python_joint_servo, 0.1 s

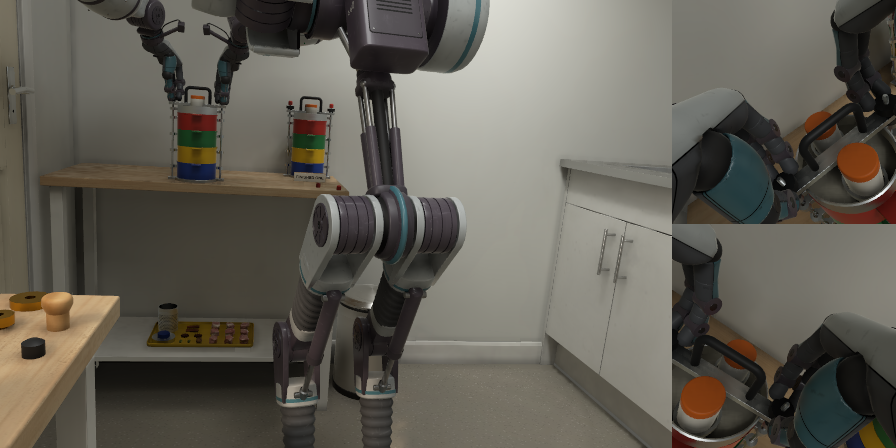R joints 126 8 -99 103 -123 82 -78, 686 231 1040, 5 9 -99, 100 -2 5, 16, tips 21 39 152, 34 75 154, 8 75 153. L joints -18 108 38 112 90 -38 21, 700 380 1040, 2 -9 -100, -95 32 -4, 16, tips 21 -41 152, 34 -77 154, 8 -78 154. Torso joints 443. Base. Camera -1094 407 1023, 93 -30 -20, -29 -95 7
right.servo_j([2.202, 0.148, -1.723, 1.791, -2.150, 1.423, -1.354])
right.gripper.move(0.016)
right.move_thumb(0.021, 0.039, 0.152)
right.move_index(0.034, 0.075, 0.154)
right.move_middle(0.008, 0.075, 0.153)
left.servo_j([-0.314, 1.887, 0.655, 1.949, 1.574, -0.668, 0.359])
left.gripper.move(0.016)
left.move_thumb(0.021, -0.041, 0.152)
left.move_index(0.034, -0.077, 0.154)
left.move_middle(0.008, -0.078, 0.154)
torso.move(0.443)
base.move(0.000, 0.000, 0.000)

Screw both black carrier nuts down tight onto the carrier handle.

right.servo_j([2.196, 0.040, -1.714, 1.698, -2.085, 1.678, -1.052])
right.gripper.move(0.001)
right.move_thumb(0.024, 0.055, 0.147)
right.move_index(0.032, 0.067, 0.151)
right.move_middle(0.008, 0.069, 0.151)
left.servo_j([-0.383, 1.887, 0.723, 1.866, 1.896, -0.683, -0.118])
left.gripper.move(0.001)
left.move_thumb(0.024, -0.062, 0.145)
left.move_index(0.032, -0.067, 0.151)
left.move_middle(0.008, -0.068, 0.150)
